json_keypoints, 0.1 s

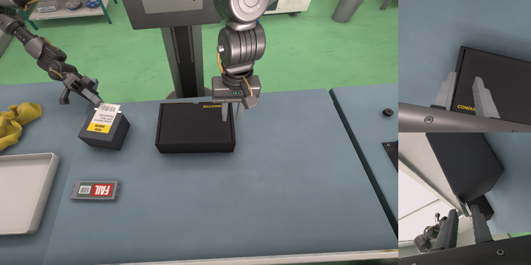R 438 -285 76, 66 74 -13, -25 6 -97, 22. L 581 160 153, 14 -1 -99, -5 -100 0, 28. Base. Camera 879 79 614, -48 -2 -88, 5 100 -5
{"right": {"points": [358.3, -373.2, 91.7, 443.2, -286.1, 96.6, 432.9, -283.7, 56.3]}, "left": {"points": [563.2, 161.4, 271.5, 579.3, 136.3, 152.8, 581.7, 184.2, 152.7]}, "base": [0.0, 0.0, 0.000]}

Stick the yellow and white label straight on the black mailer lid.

{"right": {"points": [364.9, -364.7, 90.6, 447.3, -277.0, 85.0, 442.3, -275.9, 65.6]}, "left": {"points": [563.0, 161.3, 271.7, 579.1, 136.1, 153.0, 581.6, 184.1, 152.9]}, "base": [0.1, 0.0, 0.000]}
